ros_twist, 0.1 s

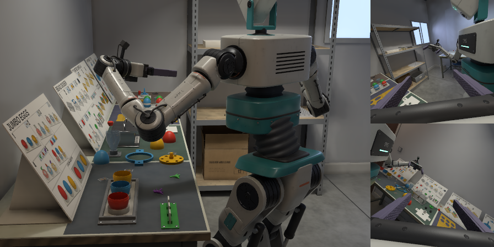R 375 -262 1116, 34 94 -7, 88 -29 37, 128. L 349 241 1110, 3 -99 -15, -100 -3 0, 128. Base. Camera -952 1288 1325, 72 -65 -24, -67 -74 1

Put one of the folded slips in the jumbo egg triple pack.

right_twist: {linear: {x: 0.000, y: 0.000, z: 0.000}, angular: {x: 0.00, y: 0.00, z: 0.00}}
right_gripper: {position: 0.128}
left_twist: {linear: {x: -0.008, y: 0.005, z: -0.003}, angular: {x: 0.00, y: 0.00, z: 0.00}}
left_gripper: {position: 0.128}
cmd_vel: {linear: {x: -0.006, y: 0.001}, angular: {z: 0.15}}
